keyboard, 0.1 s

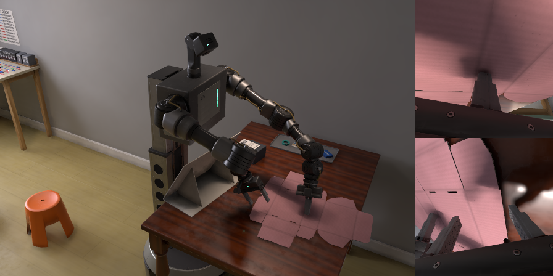R 251 1140 1403, 50 86 -12, -78 50 38, 80. L 470 1165 1353, -12 86 -50, 89 -13 -43, 0. Base. Camera 1184, 0 50 87, 100 -1 0

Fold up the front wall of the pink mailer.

R> d7 f2 s3 L> a1 r4 j1
